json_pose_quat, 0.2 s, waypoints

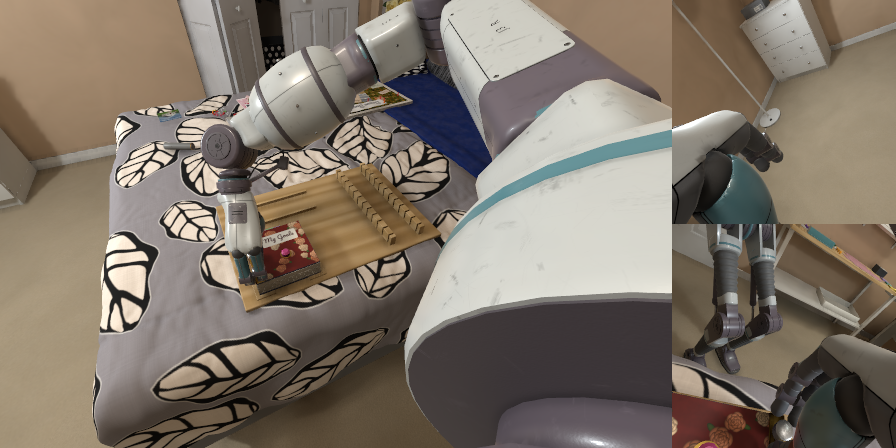R 549 -331 772, 0 0 -100, -58 82 0, 26, tips 21 35 154, 34 81 155, 9 81 154. L 789 338 1074, 0 0 -100, -100 0 0, 119, tips 22 14 152, 30 -130 154, 6 -130 154. Base. Head -60 45. Camera 202 -71 1299, 35 -61 -71, -87 -50 0
{"right": {"position": [0.549, -0.331, 0.772], "rotation": [0.001, 0.302, -0.953, -0.002], "gripper": 0.026, "thumb": [0.021, 0.035, 0.154], "index": [0.034, 0.081, 0.155], "middle": [0.009, 0.081, 0.154]}, "left": {"position": [0.789, 0.338, 1.074], "rotation": [0.001, -0.707, 0.707, 0.001], "gripper": 0.119, "thumb": [0.022, 0.014, 0.152], "index": [0.030, -0.130, 0.154], "middle": [0.006, -0.130, 0.154]}, "base": [0.000, 0.000, 0.000], "head": [-1.048, 0.784]}

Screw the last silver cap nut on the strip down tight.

{"right": {"position": [0.550, -0.330, 0.772], "rotation": [0.006, 0.549, -0.836, -0.001]}, "left": {"position": [0.788, 0.338, 1.074], "rotation": [0.000, -0.707, 0.707, 0.000]}, "head": [-1.046, 0.785]}
